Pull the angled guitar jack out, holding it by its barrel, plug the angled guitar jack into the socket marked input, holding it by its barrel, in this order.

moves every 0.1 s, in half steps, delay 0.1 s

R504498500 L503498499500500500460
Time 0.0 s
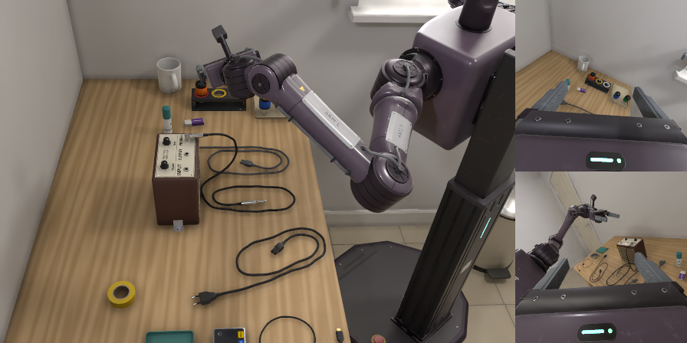C543 R562665610448508415421532552110e674685656 L490673529479538590592477531110e570678436

L500506500497496496460
L497518501492488491460
R503500499 L492532502485478487500
L486544501480468482460
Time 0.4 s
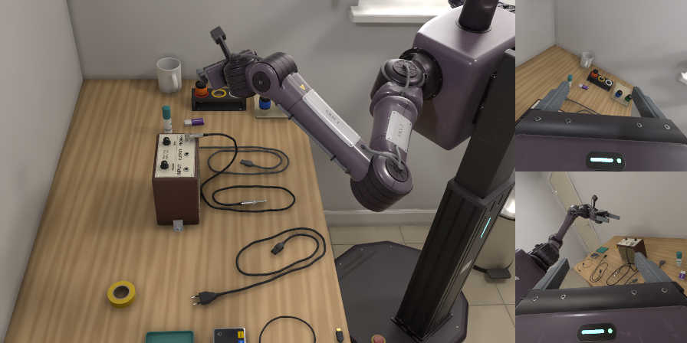C543 R562665610448508415421532552110e674685656 L489676529475543587588474538097e570677436

L484552500478462478460
L480558498477456476460
L479562497476450477463
L480562498477448480500e451480518
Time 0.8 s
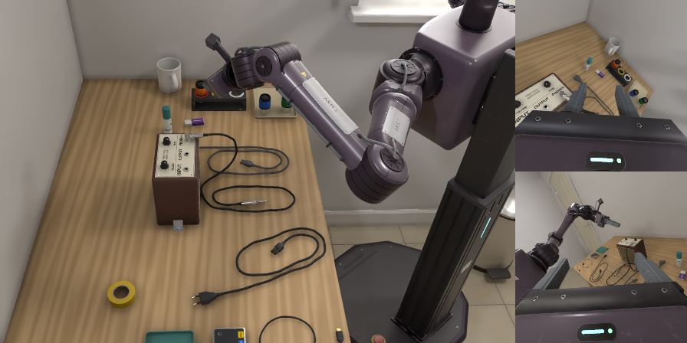C543 R562665610448508415421532552110e674685656 L485688529460562567567469568040e567672436

L481560496478448483500e439486523
L481560494478448486500
L481558494481446489500e426474541
L481556494482444492500e421470550
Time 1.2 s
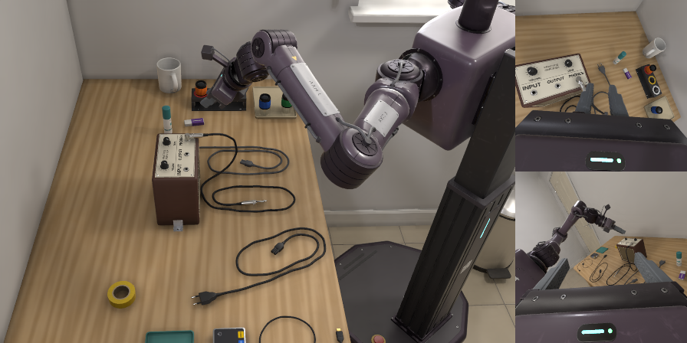C543 R562665610448508415421532552110e674685656 L479702528448577537530477592024e555668441

L487544495484454496500e430482548
L493528496490472497500e453496535
L496516495496482500500e470500525
L498514495496486500500e473500524
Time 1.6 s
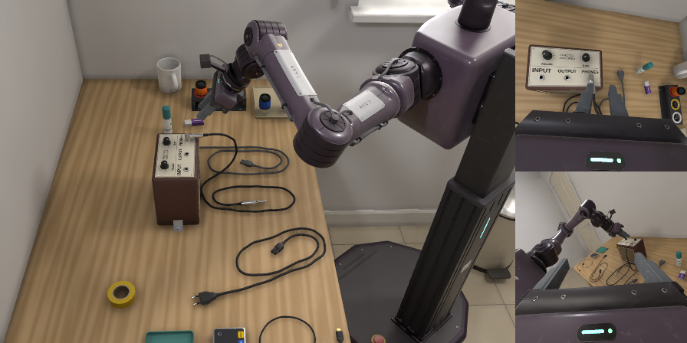C543 R562665610448508415421532552110e674685656 L476712528443581512500485599024e541664451

L498510495496486500500e475490525
L499512497496486500500e480478523
L497514496496486500500e482474524
L497514496496484500500e478478527
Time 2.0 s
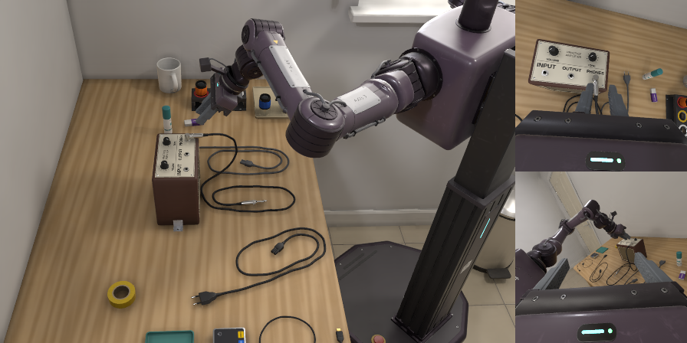C543 R562665610448509415421532552110e674685656 L475714527442581504491488599024e538661454

L497512496495486502500e479480525
L500510496497490501500e486484522
hold
L504498497500500500500
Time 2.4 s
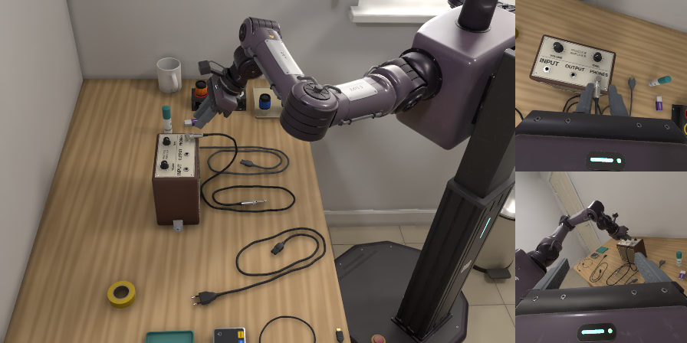C543 R562665610448508415421532552110e674685656 L474717526442581496481491598024e535655459

hold
hold
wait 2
L506498497
hold
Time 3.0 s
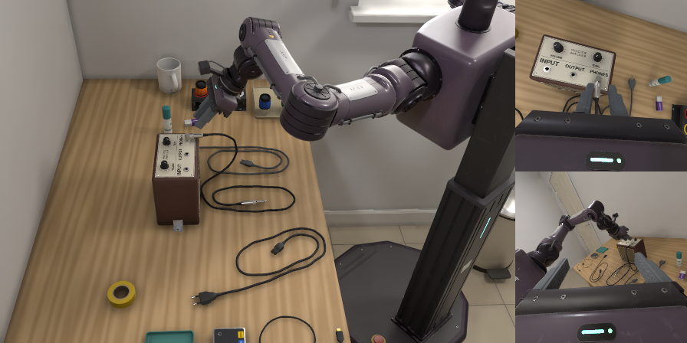C543 R562665610448508415421532552110e674685656 L474717526442582496482491598024e535655459

hold
hold
L497512496e497496505
L490530494e498486508
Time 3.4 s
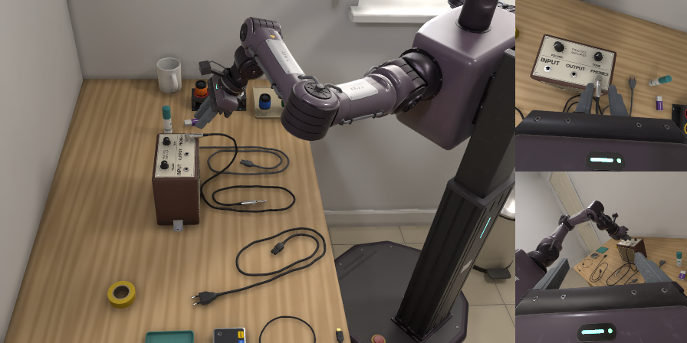C543 R562665610448508415421532552110e674685656 L474717526442581497482491598024e535655459

L488540493e497484510
L489540496e496486511
L493532496e492500509
L499520497e493508505
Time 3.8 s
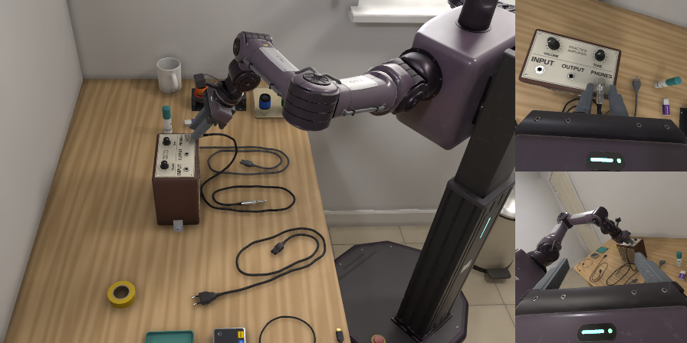C543 R562665610448508415421532552110e674685656 L471726525442582496481492598024e535651460

Le495504504
hold
hold
hold
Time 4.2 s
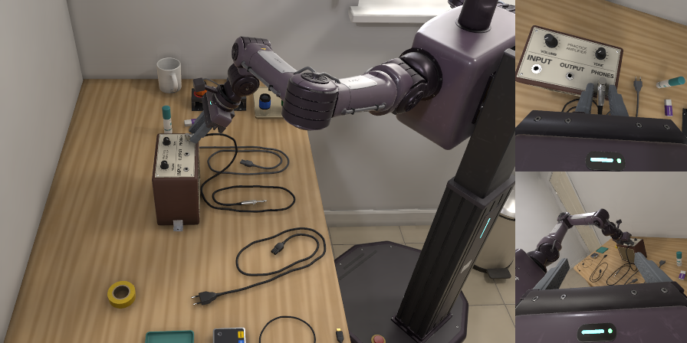C543 R562665610448508415421532552110e674685656 L471728525442581496481491598024e535651461

L504498497500500500476
hold
L503498499
L503498499
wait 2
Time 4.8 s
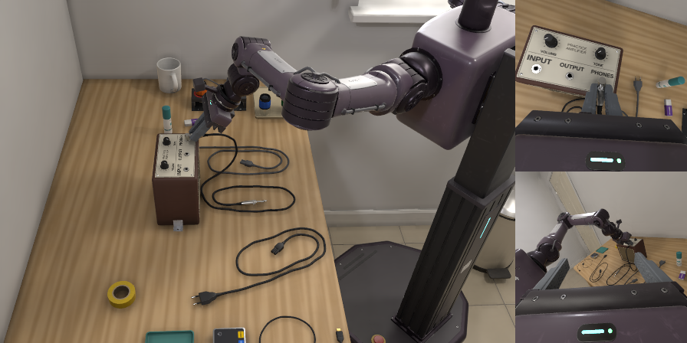C543 R562665610448508415421532552110e674685656 L470728525442582496481491598012e535651461

hold
L504494497499500502500
L505488498498500503500
L505480498
L505474498500498504500e502484505
L505468498e505472507
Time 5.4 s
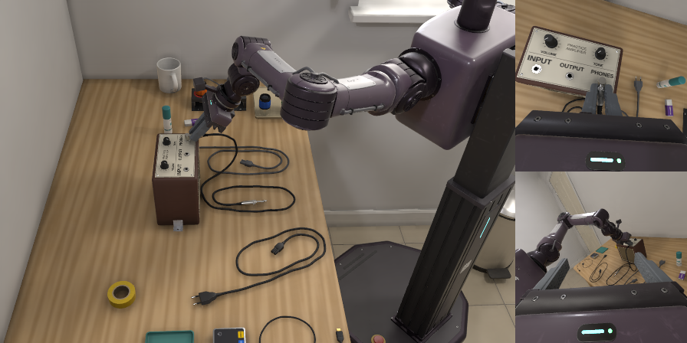C543 R562665610448509415421532552110e674685656 L470727525442582496481492598012e535649461

L505466498500500504500e505476507
L504464500e503486504
L503468499500500500500e501490503
L501476498e503486504
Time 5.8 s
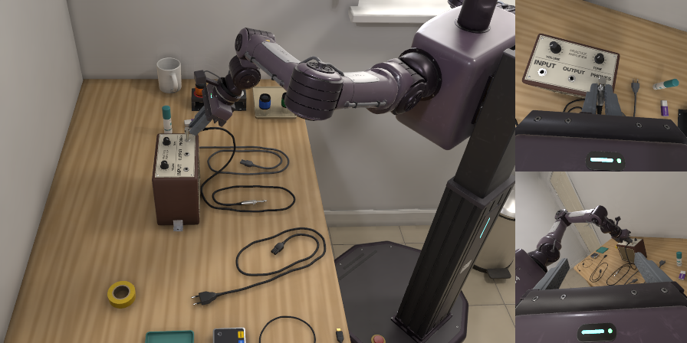C543 R563665610448508415421532552110e674685656 L471722525441580496481491598012e537645462

L501480498e504484505
L504486497501500498500e504488505
hold
hold
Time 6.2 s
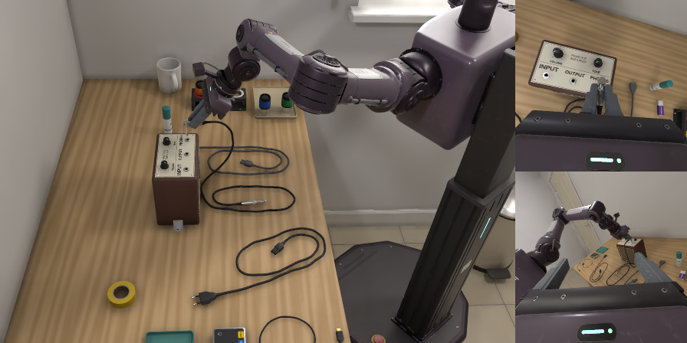C543 R562665610448508415421532552110e674685656 L470717525442581496481491598012e538642462

L503498499
L502498497
L505494480
L507490458
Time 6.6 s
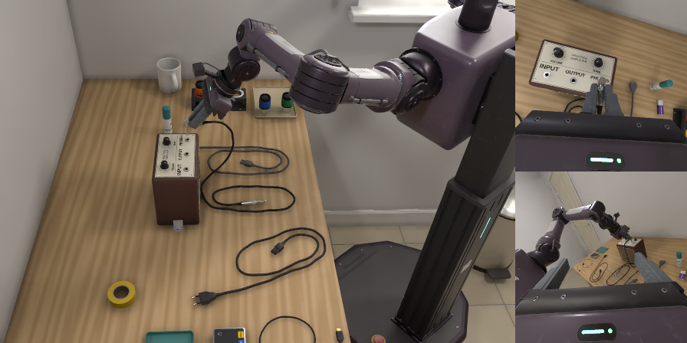C543 R562665610448508415421532552110e674685656 L470717524442581496481491598012e540641461

L509488439
L510490425
L512496422
L511502424
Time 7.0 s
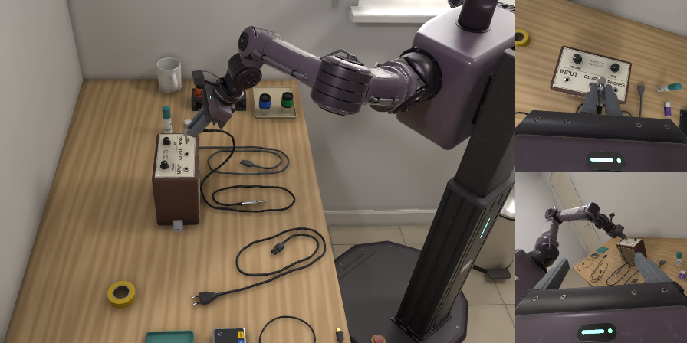C543 R562665610448508415421532552110e674685656 L471716513442581496481491598012e550637455

L508506438
L507510456
L506510473
L505508487
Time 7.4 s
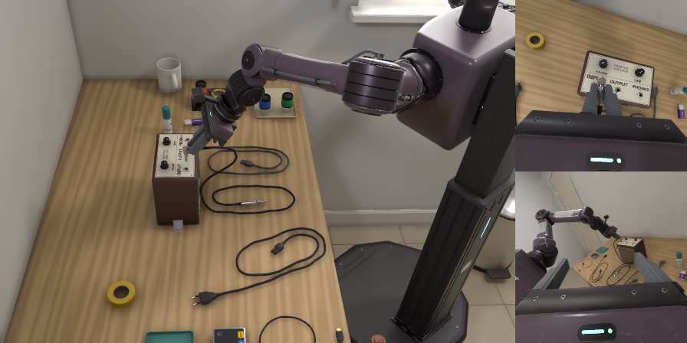C543 R562665610448508415421532552110e674685656 L473718498442581496481491598012e561634450

L503508495
L503508499
L503510499
L503510499
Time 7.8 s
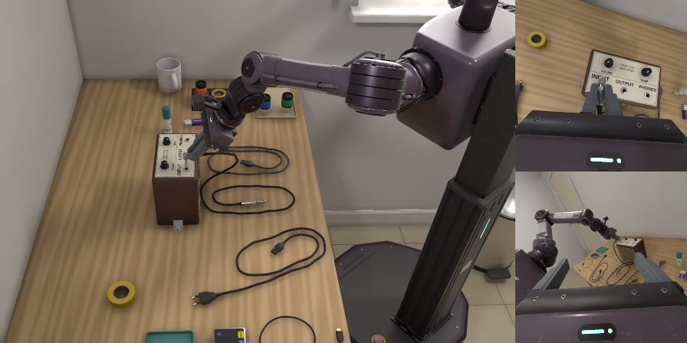C543 R562665610448508415421532552110e674685656 L473720497442581496481491598012e561634450

hold
hold
hold
L503504499
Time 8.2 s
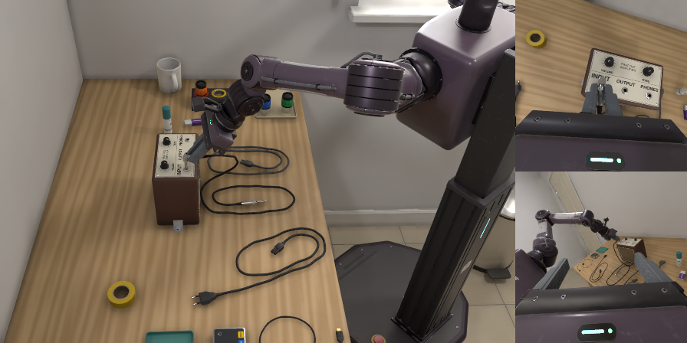C543 R562665610448508415421532552110e674685656 L472722497442581496481491598012e560634450

L503510499
L503514499499500497500
L501516498
L501520498500500496500
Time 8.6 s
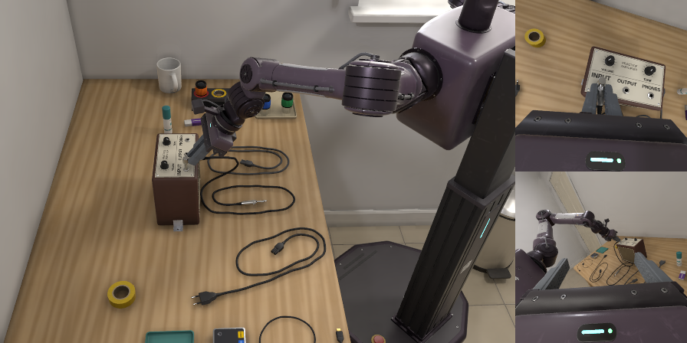C543 R562665610448508415421532552110e674685656 L472723497442582496481491598012e559635450

L501522498
L501524498
L501530498
L501530498501500494500
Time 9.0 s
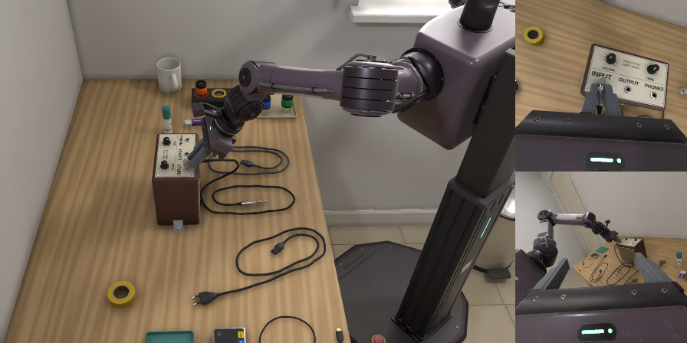C543 R563665610448508415421532552110e674685656 L472726497442582496481491598012e557636451

L501526498
L502520497
hold
hold
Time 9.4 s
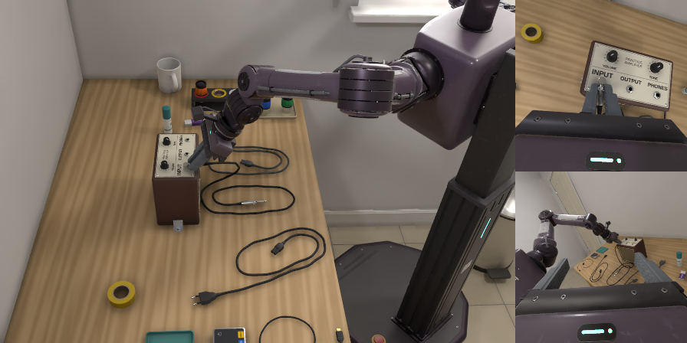C543 R563665610448508415421532552110e674685656 L472728497443582496481491598011e556636451

hold
L502508497501500498500
L504500497499500502500
L504496497
L503492499499500502500
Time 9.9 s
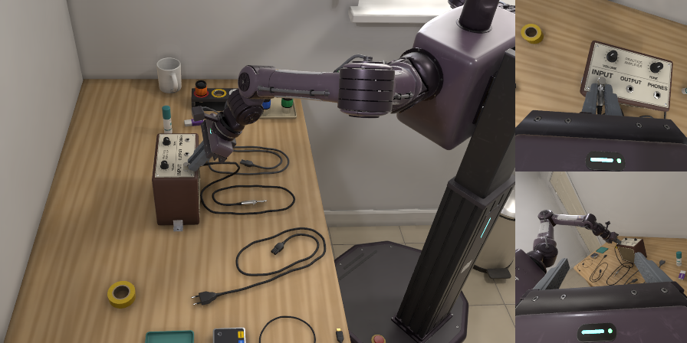C543 R562665610448508415421532552110e674685656 L472728497442582496481491598011e557636451

hold
hold
hold
L504496500500500500500
hold
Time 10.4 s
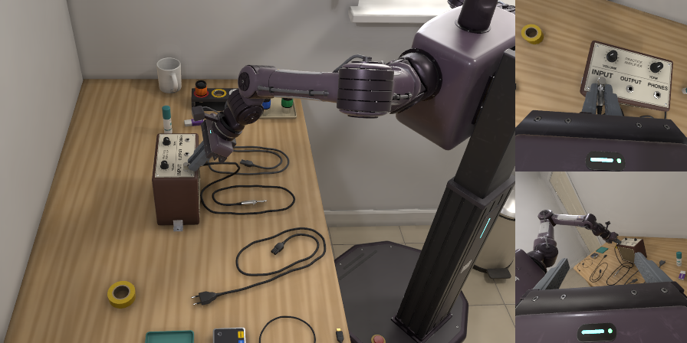C543 R562665610448509415421532552110e674685656 L472728497443582496481492598012e557636451

hold
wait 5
L503498499500500500513
hold
hold
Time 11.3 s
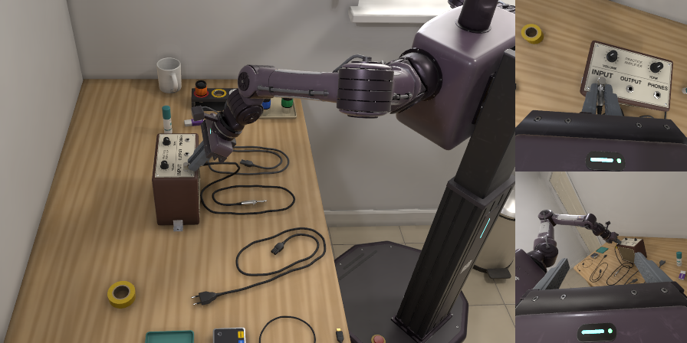C543 R562665610448508415421532552110e674685656 L472728497443582496481492598011e557636451

hold
hold
L507484499501500503500
L515462502
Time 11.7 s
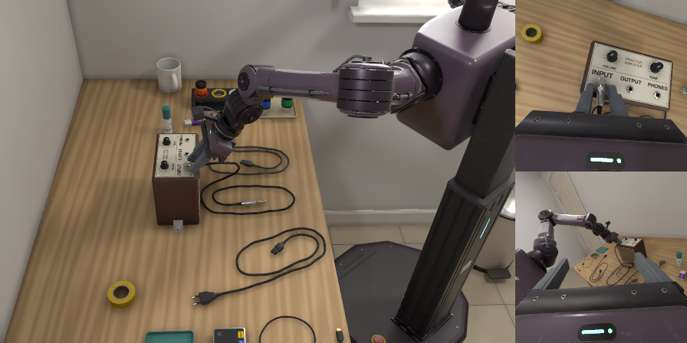C543 R562665610448508415421532552110e674685656 L472728497443582496481492598024e557636451

L528442504
L540428506
L550424510e542496487
L559428513e537526470
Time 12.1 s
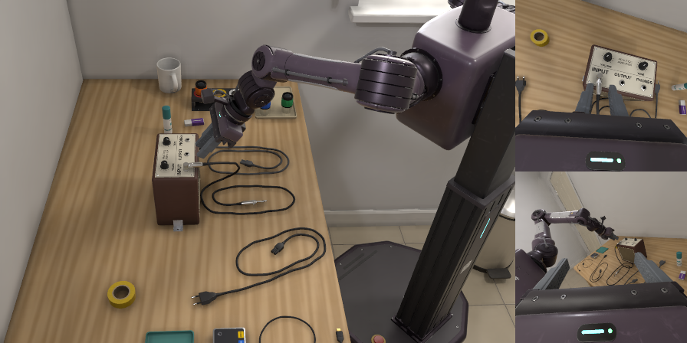C543 R562665610448508415421532552110e674685656 L481712499442581496481491598024e568632448

L554440510e526530474
L543456506e519512487
L528474504e508500498
hold
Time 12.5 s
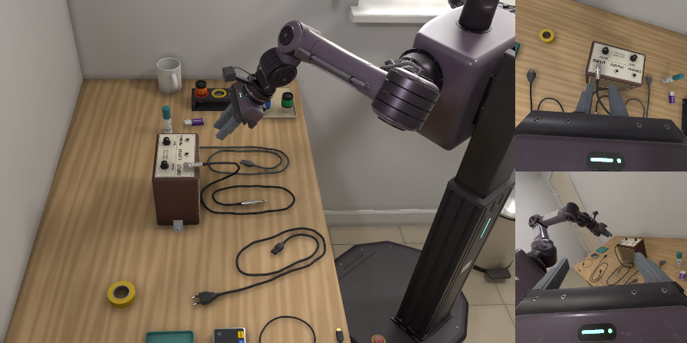C543 R562665610448508415421532552110e674685656 L489703500442581496481491598024e573636444

hold
hold
L503498499
hold
L504496500
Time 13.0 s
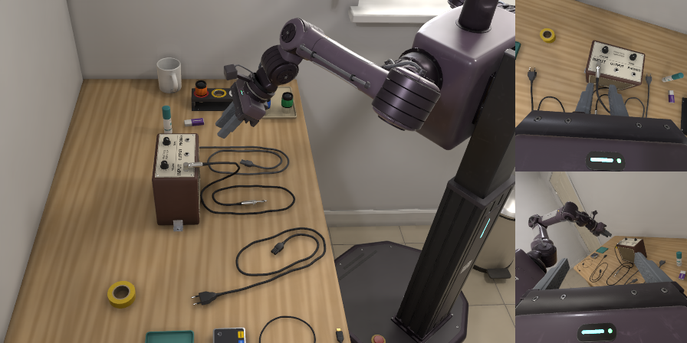C543 R562665610448508415421532552110e674685656 L490702500442581496481491598024e574636444

L503496502
hold
hold
hold
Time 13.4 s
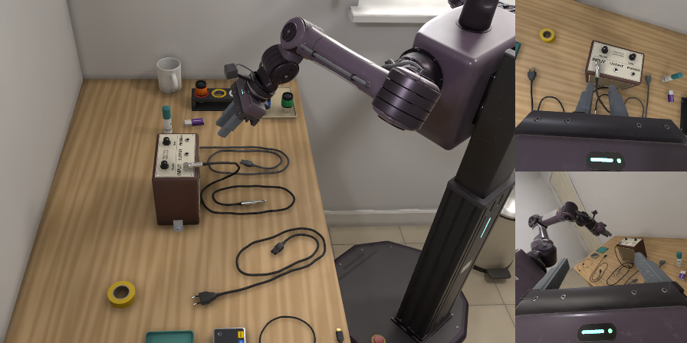C543 R562665610448508415421532552110e674685656 L490702501442581496481491598024e573636444

hold
hold
hold
hold
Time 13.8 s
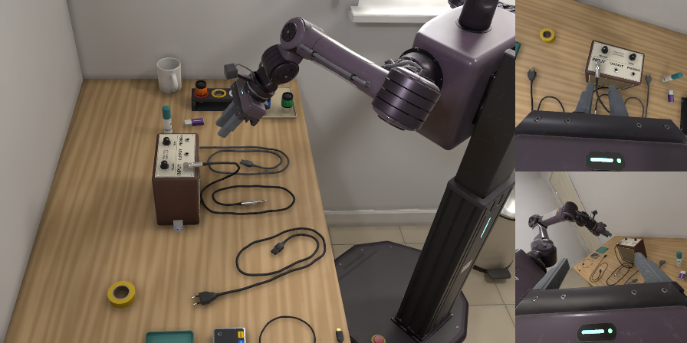C543 R562665610448508415421532552110e674685656 L490702501442581496481491598024e573636444

hold
hold
hold
hold
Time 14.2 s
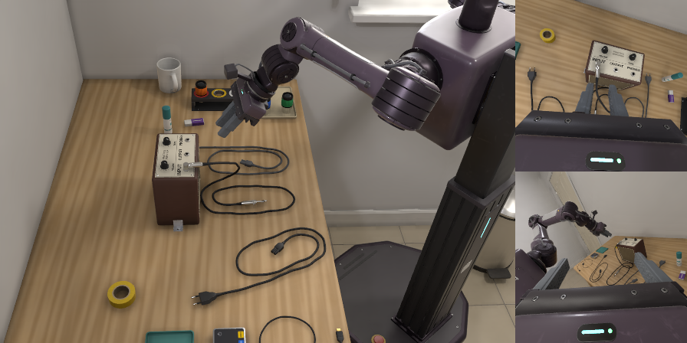C543 R562665610448508415421532552110e674685656 L490702501442581496481491598024e573636444

done
